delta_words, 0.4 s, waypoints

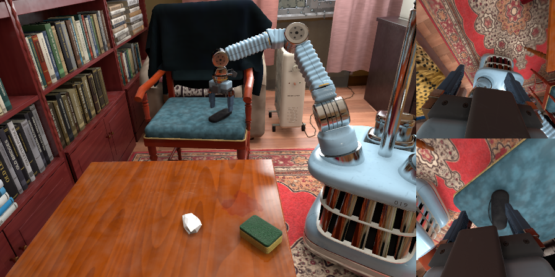R 25 535 1292, -1 100 0, -82 -1 57, 86. L 560 250 543, 0 100 0, -81 0 58, 94. Camera 613, -3 47 88, 100 7 0

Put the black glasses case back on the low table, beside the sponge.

R left 5 down 24 away 61 cw 6 tipright 1 L right 0 tipaway 0
